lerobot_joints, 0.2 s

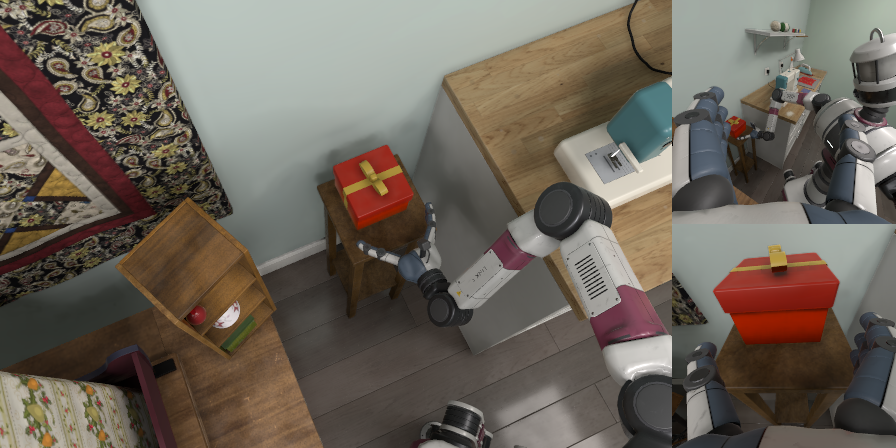R joints 65 62 59 105 164 -88 -132, 504 -507 56, 72 -63 -27, -66 -75 0, 126, tips 0 -88 137, 23 87 139, 0 86 139, -23 86 139. L joints 144 46 60 86 23 -77 16, 430 104 707, -32 -94 -11, -95 32 3, 126, tips 0 76 145, 23 -74 147, 0 -74 147, -23 -74 147. Torso joints 237. Camera 464 -55 1278, 13 -31 -94, -92 -38 0
{"right_j1.pos": 65.3, "right_j2.pos": 61.8, "right_j3.pos": 59.3, "right_j4.pos": 104.7, "right_j5.pos": 164.2, "right_j6.pos": -88.1, "right_j7.pos": -132.0, "right_grip.pos": 100, "right_thumb_x.pos": 0.0, "right_thumb_y.pos": -88.4, "right_thumb_z.pos": 137.2, "right_index_x.pos": 23.0, "right_index_y.pos": 86.5, "right_index_z.pos": 138.9, "right_middle_x.pos": 0.0, "right_middle_y.pos": 86.5, "right_middle_z.pos": 138.7, "right_ring_x.pos": -23.0, "right_ring_y.pos": 86.5, "right_ring_z.pos": 138.6, "left_j1.pos": 144.1, "left_j2.pos": 46.3, "left_j3.pos": 59.7, "left_j4.pos": 85.7, "left_j5.pos": 22.7, "left_j6.pos": -76.9, "left_j7.pos": 16.0, "left_grip.pos": 100, "left_thumb_x.pos": 0.0, "left_thumb_y.pos": 75.7, "left_thumb_z.pos": 144.9, "left_index_x.pos": 23.0, "left_index_y.pos": -74.1, "left_index_z.pos": 146.5, "left_middle_x.pos": 0.0, "left_middle_y.pos": -74.1, "left_middle_z.pos": 146.5, "left_ring_x.pos": -23.0, "left_ring_y.pos": -74.1, "left_ring_z.pos": 146.5, "t1.pos": 237.2}

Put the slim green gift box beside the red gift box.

{"right_j1.pos": 64.8, "right_j2.pos": 62.0, "right_j3.pos": 59.8, "right_j4.pos": 104.9, "right_j5.pos": 163.8, "right_j6.pos": -88.3, "right_j7.pos": -132.2, "right_grip.pos": 100, "right_thumb_x.pos": 0.0, "right_thumb_y.pos": -88.7, "right_thumb_z.pos": 136.5, "right_index_x.pos": 23.0, "right_index_y.pos": 86.9, "right_index_z.pos": 138.6, "right_middle_x.pos": 0.0, "right_middle_y.pos": 86.8, "right_middle_z.pos": 138.4, "right_ring_x.pos": -23.0, "right_ring_y.pos": 86.9, "right_ring_z.pos": 138.3, "left_j1.pos": 144.2, "left_j2.pos": 46.3, "left_j3.pos": 59.7, "left_j4.pos": 85.7, "left_j5.pos": 22.7, "left_j6.pos": -76.9, "left_j7.pos": 16.0, "left_grip.pos": 100, "left_thumb_x.pos": 0.0, "left_thumb_y.pos": 75.7, "left_thumb_z.pos": 144.9, "left_index_x.pos": 23.0, "left_index_y.pos": -74.1, "left_index_z.pos": 146.5, "left_middle_x.pos": 0.0, "left_middle_y.pos": -74.1, "left_middle_z.pos": 146.5, "left_ring_x.pos": -23.0, "left_ring_y.pos": -74.1, "left_ring_z.pos": 146.5, "t1.pos": 237.3}
